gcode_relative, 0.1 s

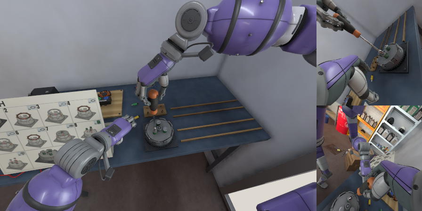R 403 -75 270, 0 -1 -100, -10 100 -1, 25, tips 15 27 124, 24 67 125, 6 66 125, -10 41 59. L 409 48 95, 41 -3 -91, -59 75 -29, 70, tips 15 -4 125, 21 -89 125, 4 -89 125, -12 -90 122. Base. Camera 133 -20 538, 65 -17 -74, -25 -97 0

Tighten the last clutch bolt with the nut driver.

T1 G91 G1 X0.1 Y0.4 Z0.0 A0.2 B0.0 C-9.1 S10.7
T1 M100 (thumb) 0.2 -5.2 2.1
T1 M100 (index) 0.9 2.1 1.1
T1 M100 (middle) 0.0 2.0 1.2
T1 M100 (ring) 0.0 0.3 -1.9
T2 G91 G1 X0.0 Y0.0 Z0.0 A0.0 B0.0 C0.0 S70.0
